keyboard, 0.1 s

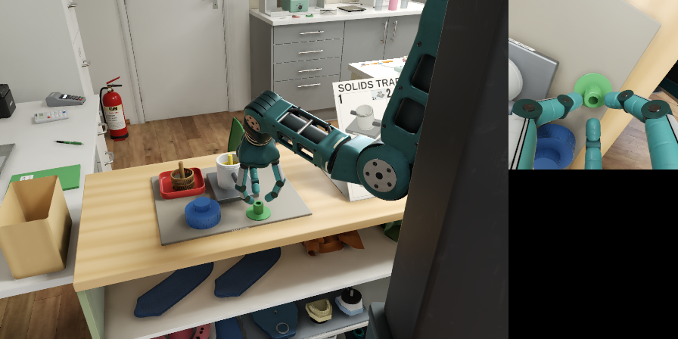R 0 518 781, 0 100 0, 23 0 -97, 31, tips 0 -24 152, 20 12 152, -21 12 153. Camera 1442, -1 50 87, 100 2 0

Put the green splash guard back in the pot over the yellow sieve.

> f6 z3
